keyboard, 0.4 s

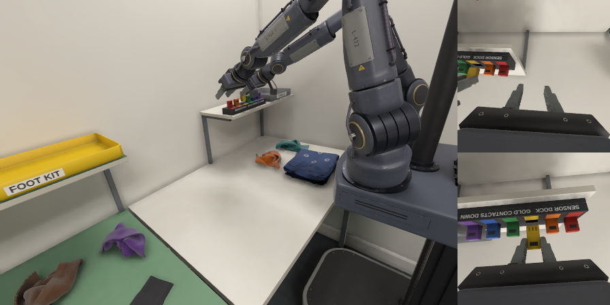R 64 157 1061, -62 55 56, -67 0 -74, 27. L -35 131 885, -53 57 63, -76 0 -65, 43. Base. Camera 563, -4 41 91, 100 9 0

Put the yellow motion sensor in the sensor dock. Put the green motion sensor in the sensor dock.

R> a4 f3 w4 x26
